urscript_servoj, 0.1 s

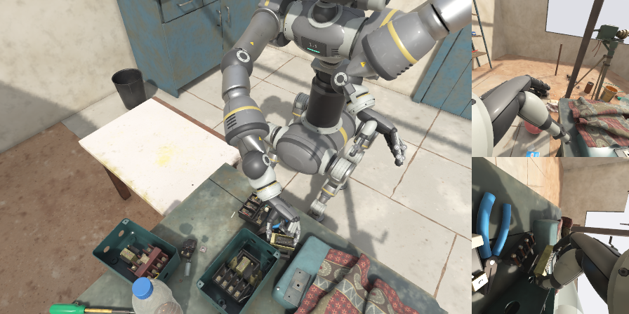R joints 122 -11 -121 48 -22 18 66, 787 248 60, 64 29 -71, -41 91 0, 32, tips 13 9 104, 13 71 106, 5 38 53, -8 35 47, -18 35 43. L joints 9 147 18 144 71 -91 -149, 568 338 249, 70 30 -64, 34 -94 -7, 81, tips 13 10 103, 18 -89 104, 3 -89 105, -11 -90 102, -24 -88 86. Torso joints 119. Camera 1102 382 739, -50 -45 -74, -64 76 -2
servoj([2.1339, -0.1916, -2.1067, 0.8351, -0.3874, 0.3174, 1.1542]) # right
rq_move(153) # right
set_thumb([0.013, 0.009, 0.104]) # right
set_index([0.013, 0.071, 0.106]) # right
set_middle([0.005, 0.038, 0.053]) # right
set_ring([-0.008, 0.035, 0.047]) # right
set_little([-0.018, 0.035, 0.043]) # right
servoj([0.1503, 2.5603, 0.3084, 2.5100, 1.2408, -1.5946, -2.6032]) # left
rq_move(0) # left
set_thumb([0.013, 0.010, 0.103]) # left
set_index([0.018, -0.089, 0.104]) # left
set_middle([0.003, -0.089, 0.105]) # left
set_ring([-0.011, -0.090, 0.102]) # left
set_little([-0.024, -0.088, 0.086]) # left
set_torso([0.119])

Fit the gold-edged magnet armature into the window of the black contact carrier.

servoj([2.2518, -0.1671, -2.1360, 0.9482, -0.3813, 0.2650, 1.2125]) # right
rq_move(201) # right
set_thumb([0.014, 0.030, 0.101]) # right
set_index([0.014, 0.050, 0.103]) # right
set_ring([-0.008, 0.036, 0.047]) # right
servoj([0.1665, 2.5567, 0.3129, 2.5145, 1.2485, -1.6024, -2.6129]) # left
set_torso([0.105])
